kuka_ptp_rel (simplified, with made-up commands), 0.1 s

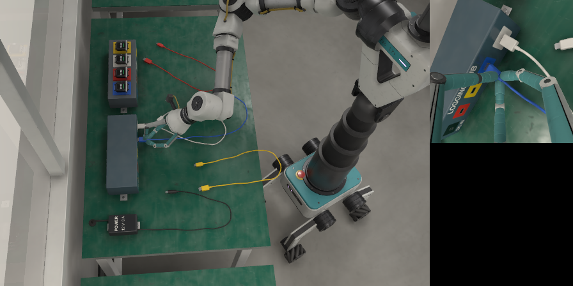R joints 51 50 -84 101 17 -72 -84, 663 -328 32, 57 -31 -76, -68 34 -65, 3, tips 0 -12 195, 5 1 200, -6 1 200. Torso joints 422. Base. Camera 941 398 1544, -28 -35 -89, -85 52 6

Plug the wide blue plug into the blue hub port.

PTP_REL {A1 0.16, A2 -0.21, A3 0.05, A4 -0.51, A5 0.22, A6 0.23, A7 -0.27}
GRIP(26.6)
